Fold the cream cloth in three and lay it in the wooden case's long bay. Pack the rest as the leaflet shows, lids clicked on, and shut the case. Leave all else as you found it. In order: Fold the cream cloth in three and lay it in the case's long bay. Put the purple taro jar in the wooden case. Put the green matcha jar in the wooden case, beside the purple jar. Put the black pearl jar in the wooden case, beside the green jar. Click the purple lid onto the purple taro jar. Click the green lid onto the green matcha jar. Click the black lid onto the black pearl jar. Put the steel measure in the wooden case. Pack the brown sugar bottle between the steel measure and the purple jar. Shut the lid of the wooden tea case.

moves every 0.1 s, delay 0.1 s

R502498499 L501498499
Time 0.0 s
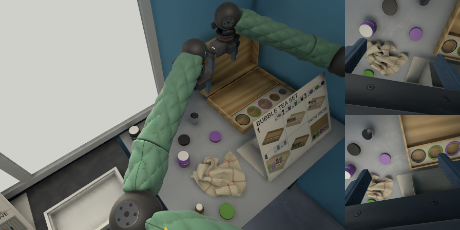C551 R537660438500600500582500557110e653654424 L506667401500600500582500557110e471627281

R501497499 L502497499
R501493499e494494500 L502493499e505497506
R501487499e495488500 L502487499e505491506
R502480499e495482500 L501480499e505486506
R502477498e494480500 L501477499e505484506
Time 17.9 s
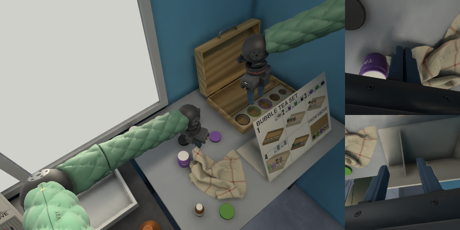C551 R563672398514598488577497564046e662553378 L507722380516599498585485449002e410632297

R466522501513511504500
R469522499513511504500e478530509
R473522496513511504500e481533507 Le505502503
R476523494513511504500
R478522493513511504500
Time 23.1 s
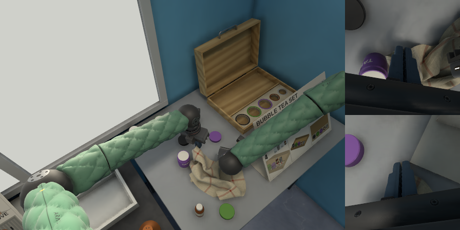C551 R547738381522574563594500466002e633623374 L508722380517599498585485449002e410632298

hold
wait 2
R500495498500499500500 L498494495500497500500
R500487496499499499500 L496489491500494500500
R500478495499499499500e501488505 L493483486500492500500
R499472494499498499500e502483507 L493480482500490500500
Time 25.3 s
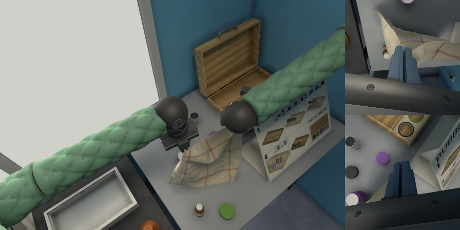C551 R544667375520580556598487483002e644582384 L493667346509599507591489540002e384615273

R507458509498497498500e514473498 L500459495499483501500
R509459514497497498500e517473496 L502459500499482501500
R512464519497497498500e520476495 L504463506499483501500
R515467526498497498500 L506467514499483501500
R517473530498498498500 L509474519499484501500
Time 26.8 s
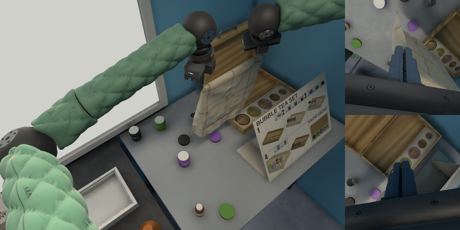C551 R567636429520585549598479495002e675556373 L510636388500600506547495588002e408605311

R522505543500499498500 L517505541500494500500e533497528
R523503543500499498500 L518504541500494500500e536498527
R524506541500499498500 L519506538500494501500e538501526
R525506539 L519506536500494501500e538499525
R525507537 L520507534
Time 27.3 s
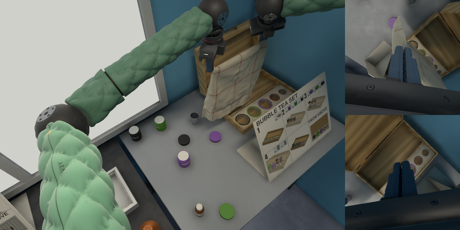C551 R579639452520585548598478498002e678557371 L522639411499600505536495593002e425604325

R524507533 L520507531501499501500
R525509531 L521508529
R527510529 L521509527
R529511526 L524512524
R530513524e495509503 L526513522
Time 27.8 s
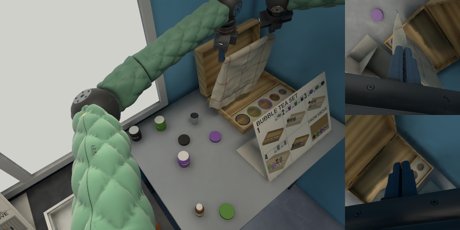C551 R592644470520585548598478498002e680560370 L534644428499600505534495594002e443603336

R531514522 L526514520e543499516
R531513520 L525513518e543499514
R528512517 L523512516e542499512
R524510515 L519511513
R518508511 L513508510
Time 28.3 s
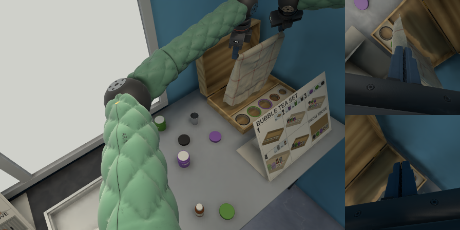C551 R607651481520585548598478498002e682563369 L550651440499600506534495594002e462603342

R513506507 L508506506
R508503504 L503503502
hold
hold
hold
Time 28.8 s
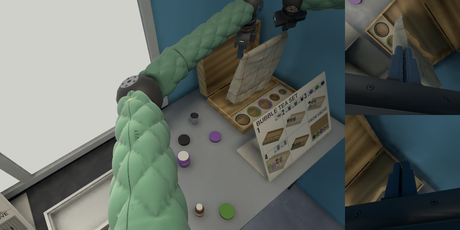C551 R612653484520585549598478498002e683564368 L554653443499600506534495594002e469603344

R501500500500500499500
hold
hold
hold
hold
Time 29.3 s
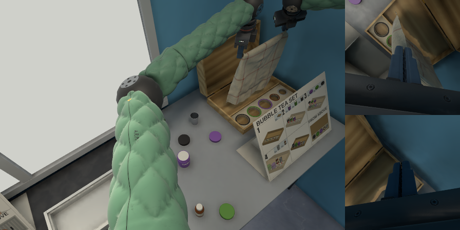C551 R612653484520585548598478498002e683564368 L554653443499600506534495594002e469603344

hold
hold
hold
hold
hold
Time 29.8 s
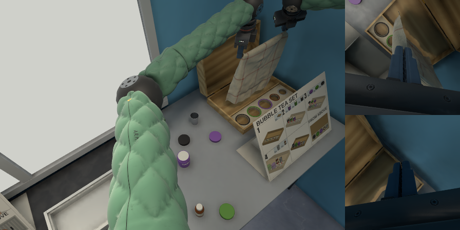C551 R611653484520585548598478498002e683564368 L554653443499600506534495594002e469603344

hold
hold
hold
hold
hold
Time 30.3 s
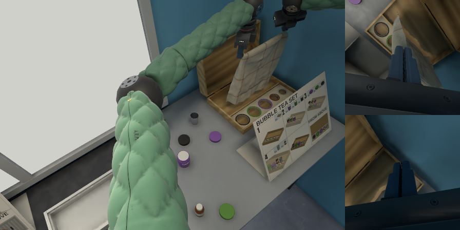C551 R612653484520585548598478498002e683564368 L554653443499600506534495594002e469603344

hold
hold
hold
R504500493499501497500 L498500492
R506501486498502494500 L500501485
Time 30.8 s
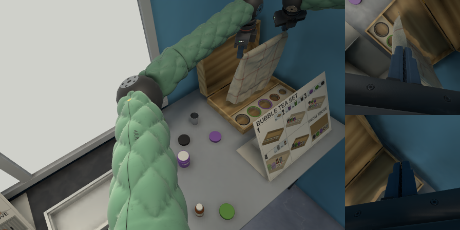C551 R612653484521585548597478498002e683564368 L554653442499600506534495594002e469603344

R508501480496502492500 L503501478
R510502475494503491500 L504503474
R510508474494504490500 L505509473e501509498
R510516478495504490500e482506511 L504516476
R505525489497502493500 L499523488
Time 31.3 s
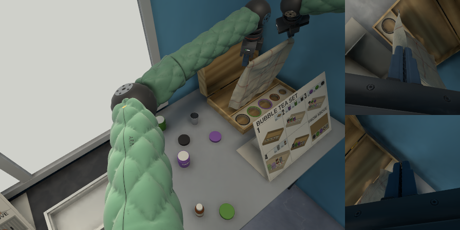C551 R616655472534586539593464496002e684564368 L558656431499600507534494594002e465607342

R499530501 L494529499
R493527512501500500500 L489527511
R489520521503499502500 L484521519501501501500
R486512526504498504500e471515515 L480512524502501501500
R484506528505498505500 L479506526502501501500
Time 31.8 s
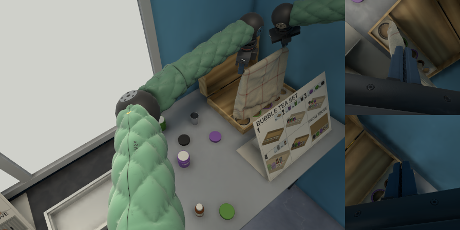C551 R612668478535586538593464496002e677569372 L555668436499600507534494594002e466612341

R482502530506497505500 L478502528502501501500
R483502530506497505500 L478502528502500502500
R483502531506497506500e469516513 L478502530503500502500e524490509
R484504531506498506500 L478503530504501502500e524490509
R486505529 L480505528506501502500e522495505
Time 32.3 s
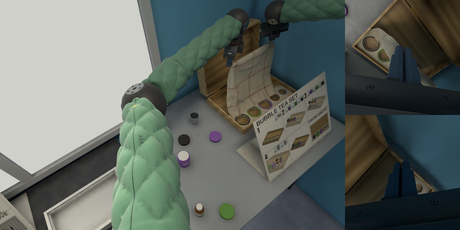C551 R603670494523586546597475498002e667573377 L545670453498599511534491594002e471608343

R488509527 L482509525509501503500e521499504
R491519518 L486519517510500503500e517506500
R494529510 L489528509510500503500
R497534506 L490533505510500503500
R498534503 L492534503509501503500
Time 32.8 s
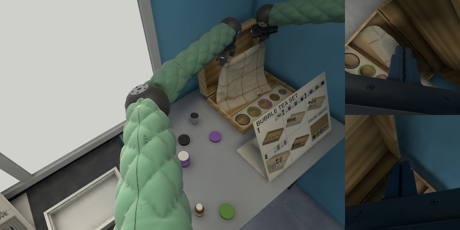C551 R597680505521585548597478498002e654580381 L540680464494596526535477591002e473610343

R502533498 L496533498508501503500
R507531491e481526501 L501532491506501503500
R514527482e495519498 L507527481e512515496
R519522474e507516495 L513522472500500501500
R522519470e513514493 L516519468
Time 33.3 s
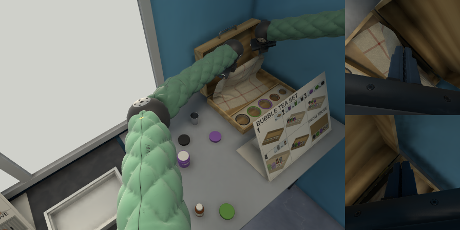C551 R600697501521585548597477498002e652589381 L542697460492593536536469588002e472619339

R522517470e512512493 L516518468498501501500
R521518470e511511493 L516518468
R522520469e513512492 L517520468498500500500
R522520470e512513492 L516519469498500500500
R522519470e513512491 L516519468
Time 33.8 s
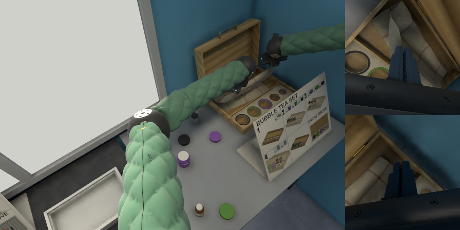C551 R611706485521585548597478498002e666590375 L553706444492594534535471589002e471626336

R521518470e511511492 L516518468498501500500
R520519471 L514519470
R510516487 L504516486
R498514504 L493514503
R487510519 L482510517500500501500
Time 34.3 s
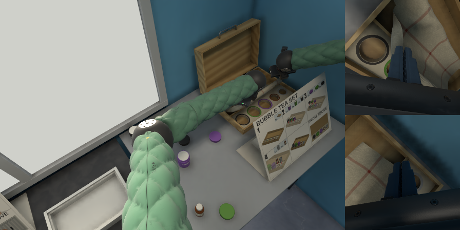C551 R618715474520585548597478498002e676592370 L561715434493594532535472589002e472633332

R483509525e457518516 L477509523
R482509526e455519515 L477510525
R483510525e454523512 L478511523501501501500
R487513520e455526509 L481513518502501502500
R488514516e456527507 L483514515
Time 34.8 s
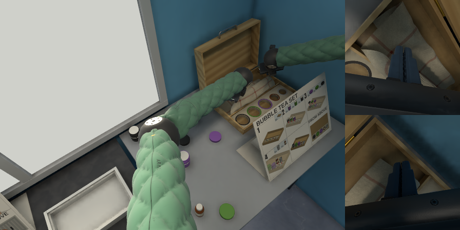C551 R609721488521585548597478498002e660599375 L551721447493594533535472589002e478633333

R490517514e455530505 L485517512502500501500
R491519513e453532504 L485519511
R491519512 L486519511501501502500
R492519512 L487519510501501502500
R493515510 L488515508
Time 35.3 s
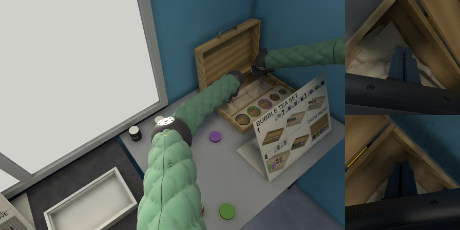C551 R603731496521585548597478498002e644608378 L546731455492593535536470588002e486634334

R495511505 L489511505501500501500
R498504502 L491505500
hold
hold
R502499497 L496499497500501501500
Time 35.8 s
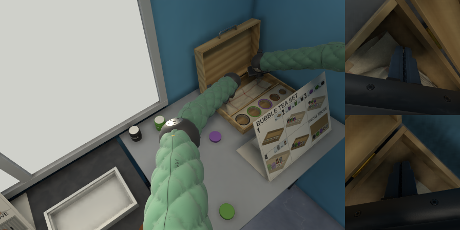C551 R601735499521585548597478498002e636614377 L543735458491593536535469588002e492635333

hold
hold
hold
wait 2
R501498497500500499518 L495499496500501501518
hold
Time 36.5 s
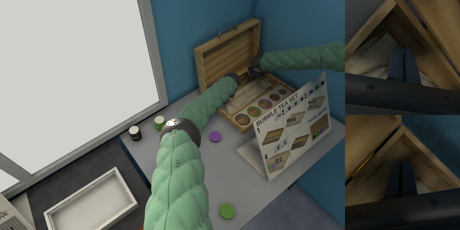C551 R601735499521585548597478498002e636614377 L544735459492593537536469588002e492635333

L496499496
R499499497
hold
hold
R499491497 L499492497
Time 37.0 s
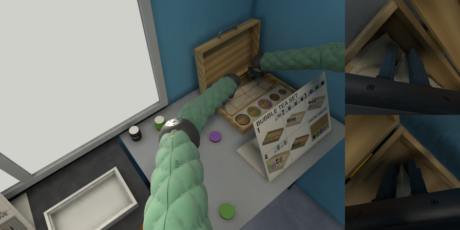C551 R602736499521585548597477498020e635615377 L543736458491593537536469588020e491635333

R499479498 L499480498
R496465495500499500500e504486504 L496466496e493487507
R490457488e511478505 L491456491e476484507
R481462478498497500506e509481504 L483457482500502501504
R470477466496495500500e505489501 L473467470499505502500
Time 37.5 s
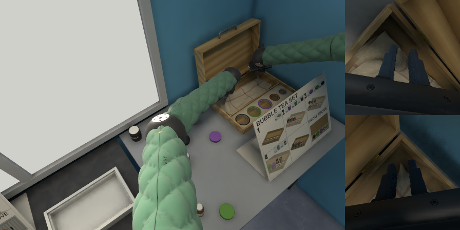C551 R600724498521585549597477499020e644604379 L541724457491593537537469588020e479631335

R464490459494493500511e498498501 L466479463498507502508
R462497456494493500500e495502501 L462484461498507502500
R461499456494493500504e491503502 L463486461499507503504
R463500457494493500500e489504502 L464488460499507503500
R463499456494493501505e489504502 L463487459498507502503
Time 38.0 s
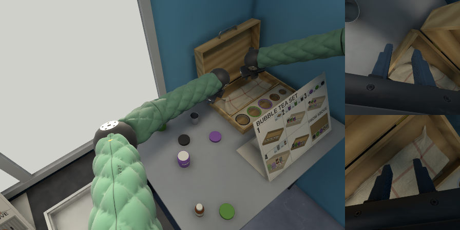C551 R582718477515589543597478512035e650597379 L524711438491593537548472583032e446627327

R463499456494494501500e486504503 L463487460498507502500
R463499456494494500505e484505503 L463487460499507503504
R461498456494493500500e483507503 L461487459499507503500
R462498456494493500504e481505504 L462486459498507503503
R463498457495493500500e480506504 L463487460498507503500
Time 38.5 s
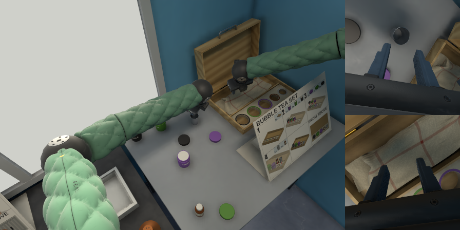C551 R561718454510593535594480526045e648596380 L504705417491593536559476577039e419621313

R464498458495494500505e480507503 L463487460498507502504
R463499456494494501500e479508503 L462487459498506502500
R463498457494493501504e476507504 L463486461499506503503
R463498457494493500500e473507504 L463487461499507503500
R464498457495493500505e473509503 L464487461499507502504
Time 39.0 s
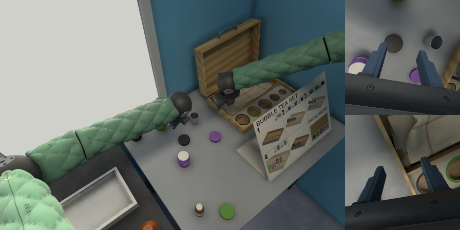C551 R541718430505596526590484540058e641596382 L484698396491593535570481569049e397613296

R463499455495493500500e473510502 L463487459498507502500
R464499456494494500505e471510502 L464487460498507503503
R464498458494494501500e470510502 L464486461499506503500
R464498458494493501504e470510501 L465486461499506503504
R465498457495493500500e468512500 L465486460499507503500
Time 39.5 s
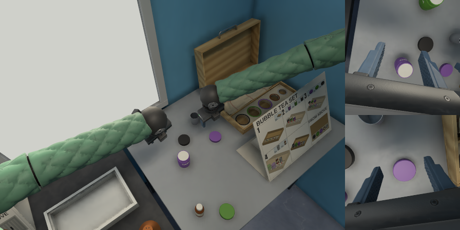C551 R521717407502599516585489552068e629599383 L464691375491593535579485560056e380603274

R465498457495494500505e468512499 L465486461498507503504
R464499455494493501500e465511499 L464486460498506503500
R465498457494493501504 L465486461499506502503
R466498459495494500500 L466487462499507502500
R469498462495494500503 L465486461499507503504
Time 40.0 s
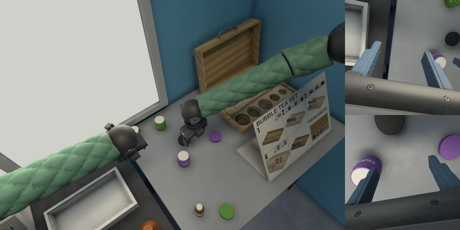C551 R501717384500600506577496563081e613603383 L444684353491593534586490550067e367592247

R476498469496495501500e473509496 L466486462499506503500
R485499479497497501500e479506497 L465486461498506503503
R495499491 L467486462498507503500
L465486461499507503504
L465486461499506503500
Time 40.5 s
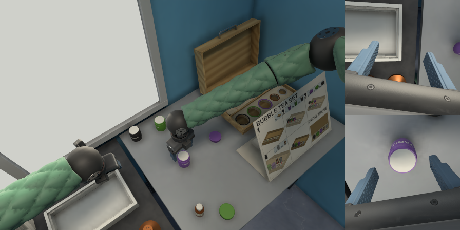C551 R489717370500600500572500569084e603606382 L425677332490594533592496538074e362581217

L469487465499505502500
L474489471499505502500
L483493481
L494496492500501501500
L500498499500501501503
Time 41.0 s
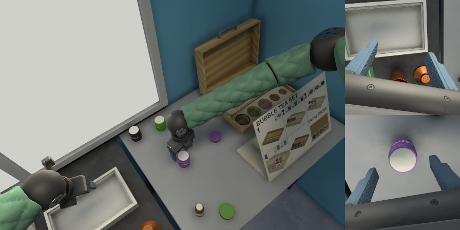C551 R490717370500600500572500569084e603606382 L409672315490594533596500530078e364573192

R501499500
hold
hold
hold
hold
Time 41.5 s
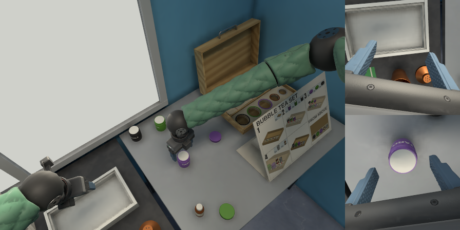C551 R489717370500600500572500569084e603606382 L409672315490594533596500529081e364573191

hold
hold
hold
hold
hold
L503498500
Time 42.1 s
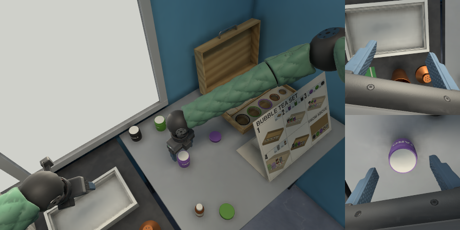C551 R489717370500600500572500569084e603606382 L409672315490594533596500529081e364573191

hold
R502498500 L502499499
hold
hold
R501506499
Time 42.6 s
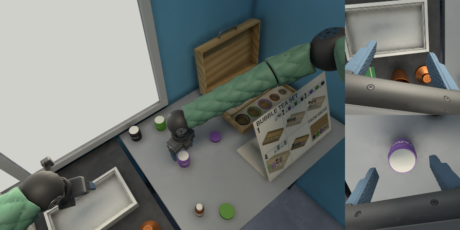C551 R490717370500600500572500569084e603606382 L409672315490594533596500529081e364573191

R501514499
R502520498
R502522499
R502521499
R502516499e490511495
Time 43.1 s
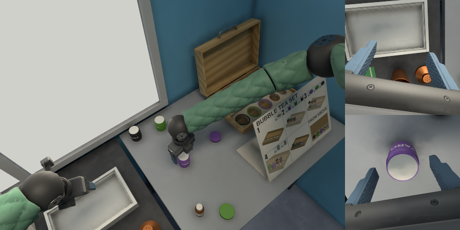C551 R490725370500600500572500569084e602611380 L409672315490594533596500529081e364573191

R502508499
hold
hold
R501498499500500500466
hold
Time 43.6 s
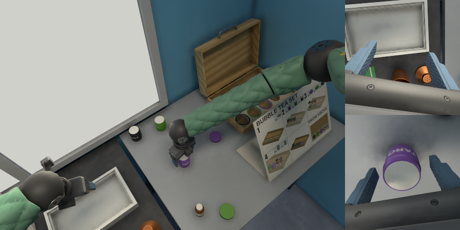C551 R490730370500600500572500569084e601614379 L409672315490594533596500529081e364573191

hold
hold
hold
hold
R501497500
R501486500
